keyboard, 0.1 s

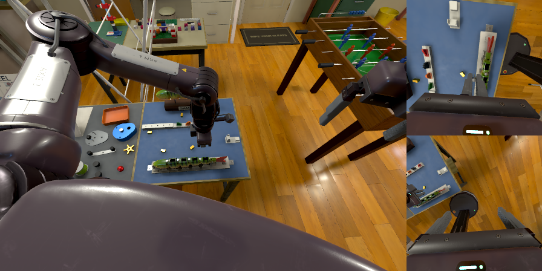R 309 267 181, 0 100 0, 95 0 -30, 110. L -2 562 302, -1 100 0, 7 0 -100, 8. Base. Head 18 59. Camera 1494, 0 86 51, 100 0 0

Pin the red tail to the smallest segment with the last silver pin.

L> d10 f7 s10 x3
